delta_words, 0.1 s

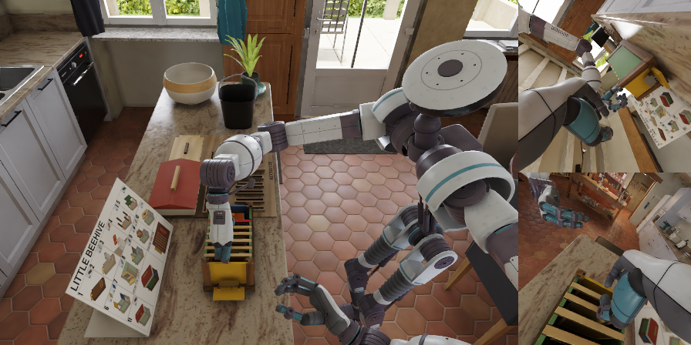R -86 867 611, 2 100 0, -3 0 -100, 8, tips 24 38 133, 26 78 135, 9 54 92. L 76 834 440, -97 -24 -1, -1 7 -100, 26, tips 21 -35 153, 29 -81 154, 6 -81 155. Base. Camera 1986, 1 66 75, 100 -2 0

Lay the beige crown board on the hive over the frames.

R up 14 open 1t500500500i500500500m500500501 L open 1t500501501i500501500m500500500 B500500500
